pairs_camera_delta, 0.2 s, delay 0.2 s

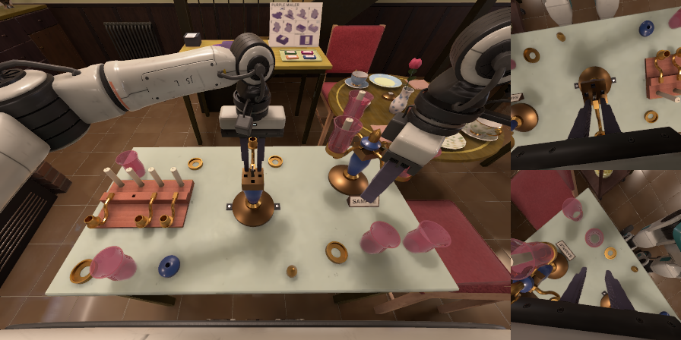R 253 38 393, 0 64 77, -71 54 -45, 45. L -6 -11 494, 0 64 77, -100 0 -1, 22. Base. Head 0 50. Camera 552, 0 -64 -77

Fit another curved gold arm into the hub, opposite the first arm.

R: rotation rx=-0.1 ry=+0.0 rz=+0.0 | L: position x=-9 y=-26 z=-31 rotation rx=+0.1 ry=+0.0 rz=+0.0 | base forward=+0 left=+0 turn_left=+0.0
